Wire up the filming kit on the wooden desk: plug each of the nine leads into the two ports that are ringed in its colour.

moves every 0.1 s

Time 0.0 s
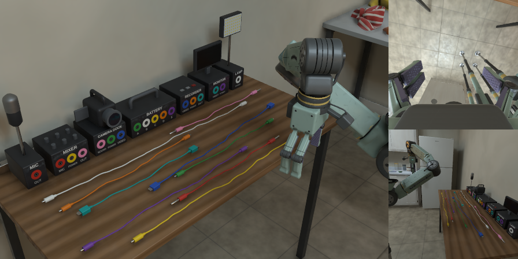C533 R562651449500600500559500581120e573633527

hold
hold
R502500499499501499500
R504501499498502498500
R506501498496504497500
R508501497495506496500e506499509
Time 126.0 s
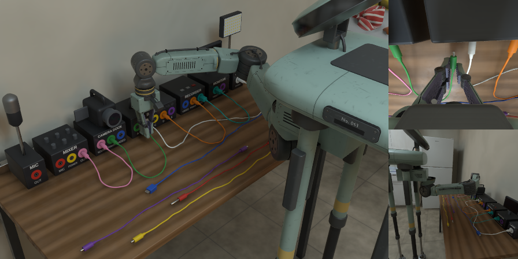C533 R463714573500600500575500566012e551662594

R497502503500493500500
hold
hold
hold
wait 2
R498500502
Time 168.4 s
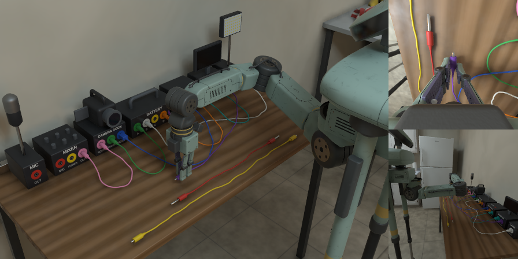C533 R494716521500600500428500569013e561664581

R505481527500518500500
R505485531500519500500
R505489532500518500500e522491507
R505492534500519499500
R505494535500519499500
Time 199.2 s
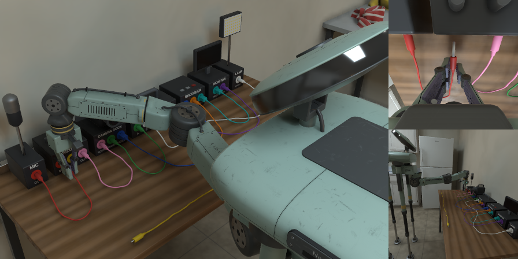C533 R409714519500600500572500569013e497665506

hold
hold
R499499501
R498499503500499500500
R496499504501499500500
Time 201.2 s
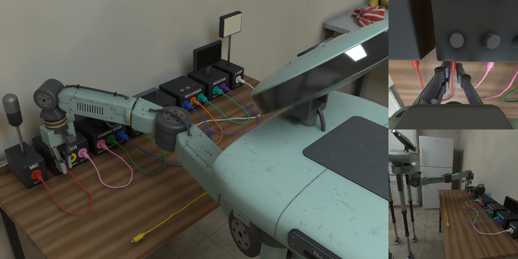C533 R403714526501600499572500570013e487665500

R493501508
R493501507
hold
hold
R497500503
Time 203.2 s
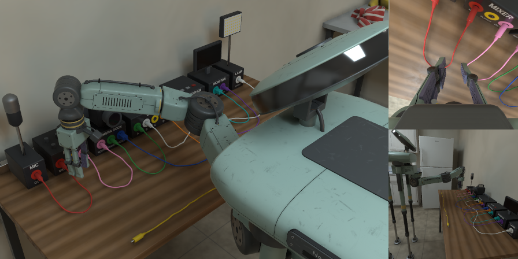C533 R421702507500600501537499593034e510659510

R529501472499481499500e525502508
R529503473499482499500e522504507
R529503472499482499500e521503506
R529503472499481499500e520504505
R529504473499481499500e520501504
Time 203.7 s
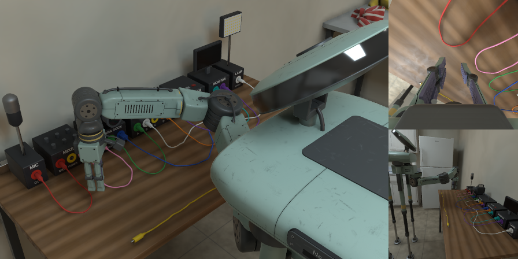C533 R437703492500600501504499600034e523660514

R529505473499482499500e522490501
R529505472499482500500e521489500
R529507473500482500500
R528508473499481499500
R528509473499482499500
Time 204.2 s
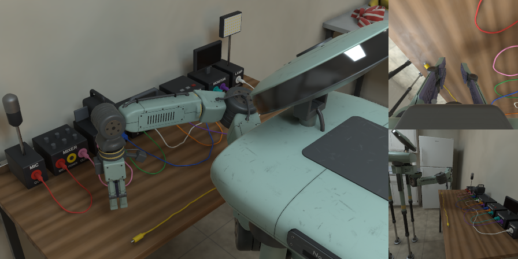C533 R452706478500600501471499596034e533659515

R528511473499482499500e512509503
R527513475500482500500e511509502
R523515478500482500500e508511502
R520517481499482499500e507513503
R513516487499484499500
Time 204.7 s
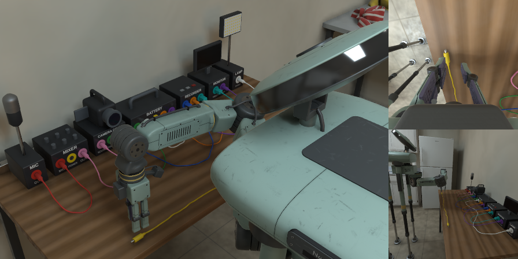C533 R465714465500600501441499581034e538664516

R507514493499488499500
R503508497500493500500
R501503500500497500500
hold
R499500500
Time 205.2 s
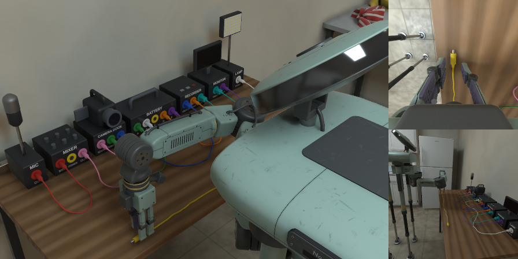C533 R467717463500600500432500573034e539667516

R499500500500500500489
R500504500
R500509501500501500500
R500512500
R500513500
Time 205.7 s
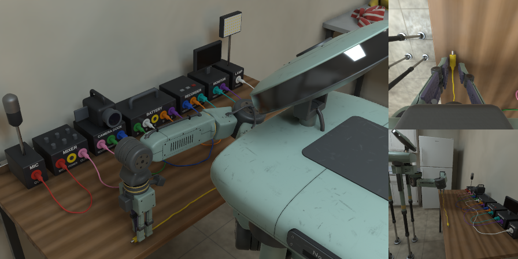C533 R466720463500600500432500574023e539669517

R500509500
hold
hold
R500499500500500500477
hold
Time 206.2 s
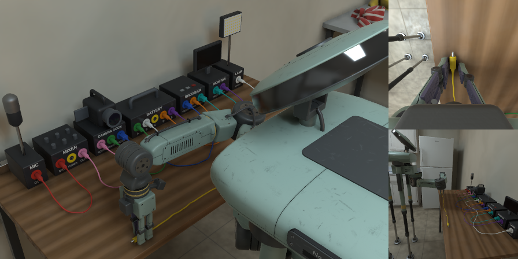C533 R466723463500600500433500574022e539670517

R500500500
hold
hold
hold
hold
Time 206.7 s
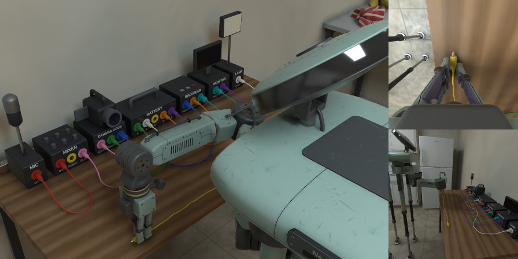C533 R466723463500600500433500574013e539670517

hold
hold
hold
R500495500
R500488501500501500500
R497481504500507500500
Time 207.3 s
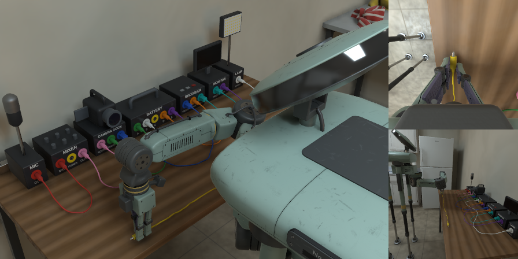C533 R466719464500600500434500575013e539669517

R494477508500513500500e501484498
R488477515499516500500e500483497
R482480522500518500500e499485498
R478485527500518500500e495489498
R476488529500518500500e493491498
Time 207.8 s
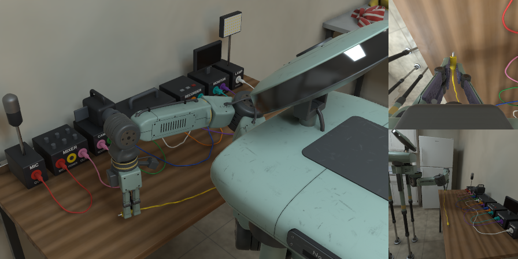C533 R458709474500600499460501591013e538662515

R476492531501518500500e492492498
R476494531501518500500e490493498
R476496530501518501500e489495498
R475498530501518501500e488495498
R475500529501518501500
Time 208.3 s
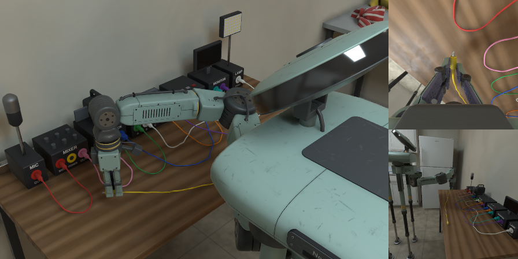C533 R445706491500600500492500600013e532659515

R475500531500518500500
R475501530500518500500
R475502531501518500500e482499497
R475504530501518501500e482499497
R475505529501518501500e480499496
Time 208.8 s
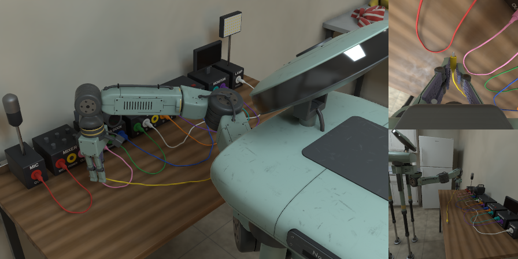C533 R432707507501600499525501597013e522658513

R475506529501518501500
R475507529501518500500
R475508529501518500500
R475509528501518500500
R477509525501518501500e476503492
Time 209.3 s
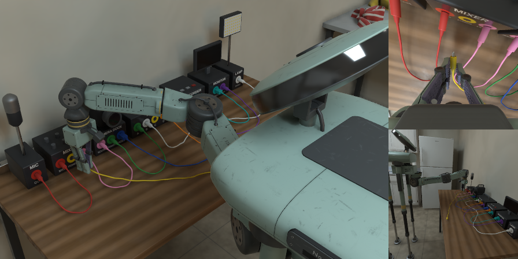C533 R419711522501600499556500583013e509661510

R480509522501518501500
R485507516501515501500
R490505509500512501500
R495503504500507500500
hold
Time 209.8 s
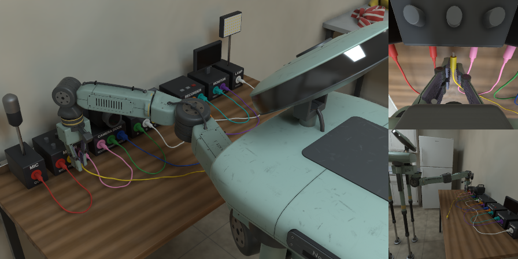C533 R414714529500600499572500569013e501663508

R500500500501500500500
R500500500
hold
hold
R498500502
R497500504
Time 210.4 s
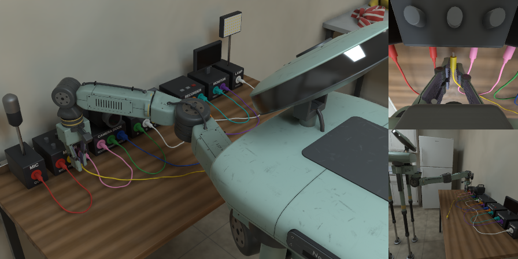C533 R413714529500600500572500569013e501663507

R496500504
R496500504
R496500504
R496500504
R496500505
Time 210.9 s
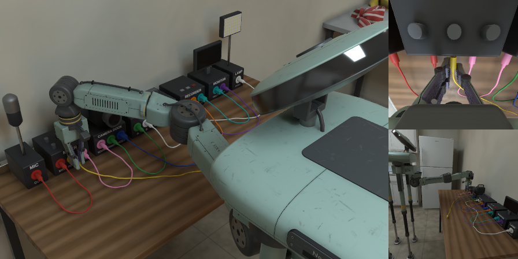C533 R411714531500600500572500569013e497663506

R496500505
R496500504
R495500505
R495500506
R495501506
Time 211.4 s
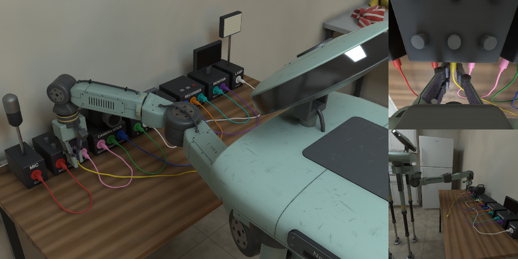C533 R410714533501600499572500569013e494664504

R494501507
R494501507
hold
hold
R498501503
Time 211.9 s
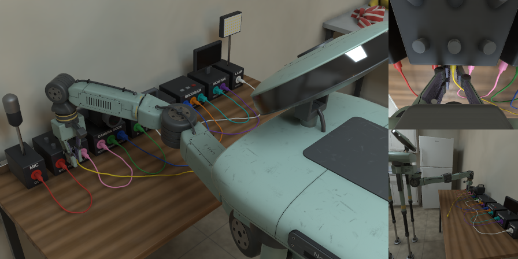C533 R409714534502600498572500569013e492664503

R500501500501500502510
R500500500501500502509
hold
hold
R501498499
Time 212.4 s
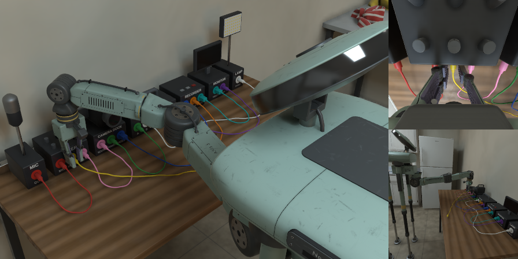C533 R409714534500600500572500569022e494664504

R502489498e502491500
R505478496500501500500e504486500
R514473493500507500500e515484505
R525476490500513500512e529483511
R535480492500516500500
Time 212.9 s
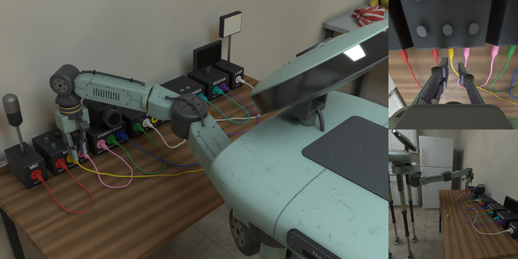C533 R415704531500600500578500562022e501658506

R541483494499517500500
R543488498499517499500
R544491501499517499500
R546493503499517499500e546491507
R545495504499517500500e545490504
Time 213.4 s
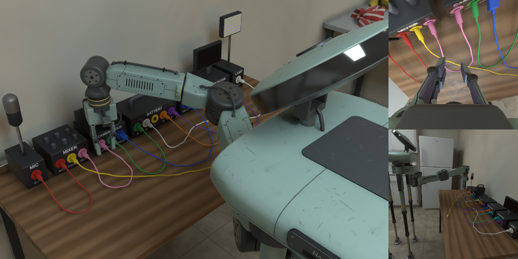C533 R437698529500600500593500536034e525652512

R540497504499516500500
R535498504499516499500
R525499503499515499500
R517500502500512499500
R508500501500507500500
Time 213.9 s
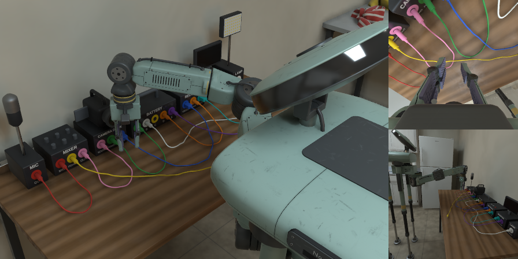C533 R453697531500600500600500509034e541650512

R503500501
hold
hold
hold
B502495500
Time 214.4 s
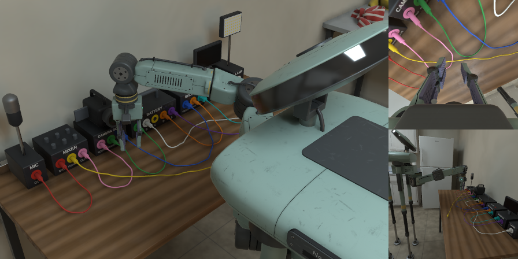C533 R454697531500600500600500507034e542650512

B505487500
B508477500
B510470500
B511466500
B512463499
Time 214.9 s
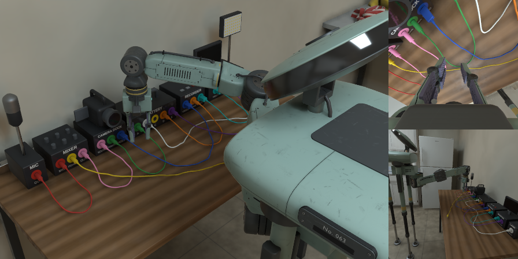C533 R461697544500600500600500507034e548650523

B512463499
B511467500
B509473500
B507482500
B504491500
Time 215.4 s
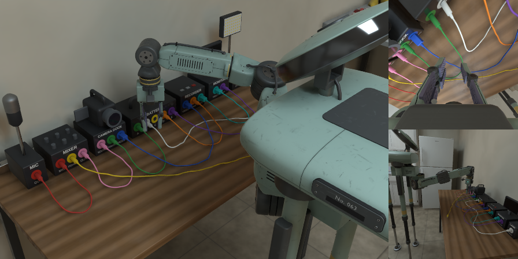C533 R469697558500600500600500507034e556650538

hold
hold
hold
hold
R501500500500501500500
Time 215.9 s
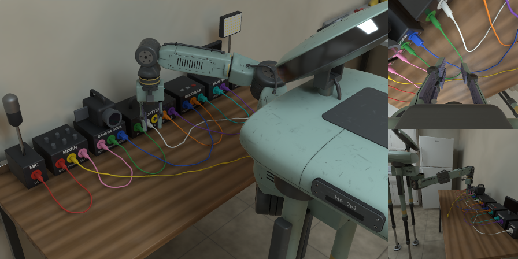C533 R469697557500600500600500507034e556650538

R509501500500506500500
R518501501500512500500
R528502501500514500500
R536503501500515500500
R545504502500515500500e543497491
